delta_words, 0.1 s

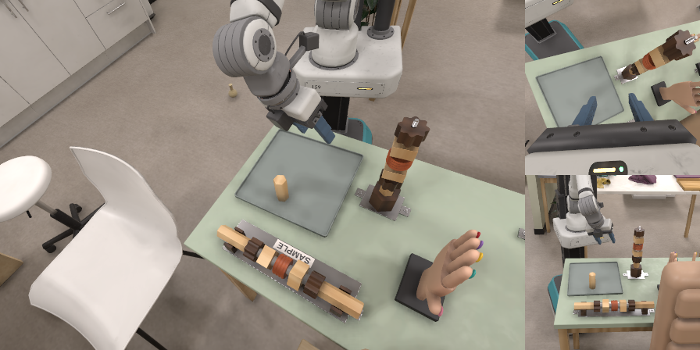R 45 414 381, 45 89 8, 64 -26 -72, 58. Camera 656, -12 82 57, 99 14 0

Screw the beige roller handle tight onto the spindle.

R left 28 down 19 near 1 tipnear 6 ccw 21 tipleft 7
